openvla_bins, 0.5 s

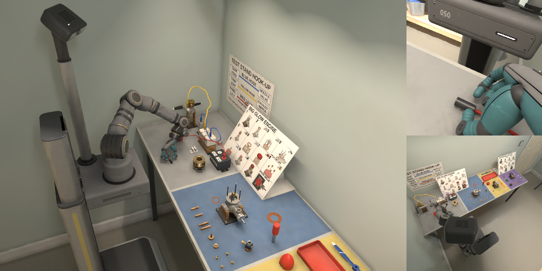R -175 132 1738, 19 98 11, -91 22 -36, 12, tips 14 22 90, 14 57 91, 5 37 62. Base. Camera 1108, 2 -82 -57

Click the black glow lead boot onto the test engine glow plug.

128 134 131 128 129 129 44 128 128 128 128 128 128 128 128 128 128 128 128
